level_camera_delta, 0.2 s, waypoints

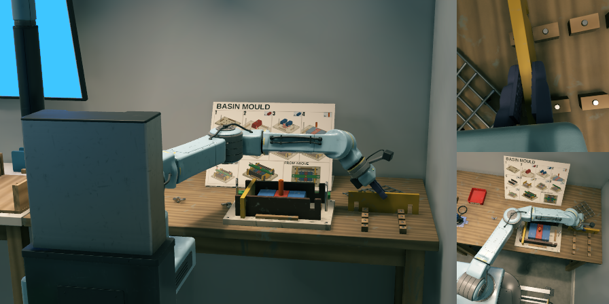R 436 573 1804, 65 74 -14, -21 0 -98, 11. Base. Camera 631, 0 24 97, 100 2 0

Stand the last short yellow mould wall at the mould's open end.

R500464500500500500489 B500500500
